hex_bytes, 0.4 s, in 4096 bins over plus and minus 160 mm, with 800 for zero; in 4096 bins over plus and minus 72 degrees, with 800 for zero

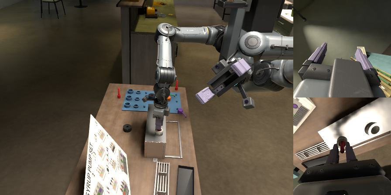R 89 790 1000, 0 100 0, 32 0 95, 24. L 168 258 476, -52 -22 -82, -58 80 16, 94. Base. Camera 1748, 2 53 85, 100 -3 0

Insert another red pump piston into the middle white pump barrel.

80F81168C800800800BDB800800800800800800000800800800
